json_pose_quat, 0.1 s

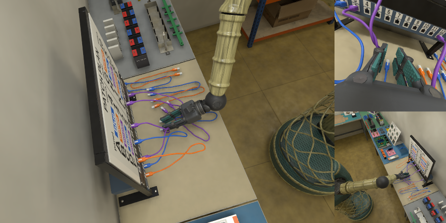R 901 -365 884, 92 -18 -35, -19 -98 0, 25. Base. Camera 981 39 1757, -11 -46 -88, -89 43 -12
{"arm": {"position": [0.901, -0.365, 0.884], "rotation": [0.055, 0.816, -0.081, 0.569], "gripper": 0.025}, "base": [0.000, 0.000, 0.000]}

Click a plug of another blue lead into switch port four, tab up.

{}
